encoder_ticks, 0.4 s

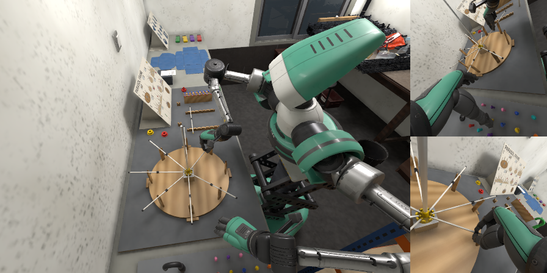R joints 113 27 -105 126 68 -109 150, 422 -73 104, 10 2 -99, 62 -78 4, 0, tips 15 36 124, 17 56 126, 7 45 62, -11 43 56, -22 41 51. L joints 66 113 -52 124 130 -58 -49, 379 349 176, 0 1 -100, -57 82 1, 96, tips 15 12 123, 21 -106 124, 4 -106 125, -12 -107 122, -28 -104 102. Torso joints 173. Base. Camera 494 516 826, -8 -68 -73, -99 14 -2
3336,2350,858,3484,2824,812,3757,0,15,36,124,17,56,126,7,45,62,-11,43,56,-22,41,51,2797,3334,1452,3459,3526,1383,1489,96,15,12,123,21,-106,124,4,-106,125,-12,-107,122,-28,-104,102,173,0,0,2048

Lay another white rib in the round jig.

3335,2351,859,3485,2824,812,3756,8,16,30,124,16,64,126,7,45,64,-11,42,57,-21,41,52,2797,3335,1452,3459,3526,1383,1488,96,15,12,123,21,-106,124,4,-106,125,-12,-107,122,-28,-104,102,173,0,0,2048
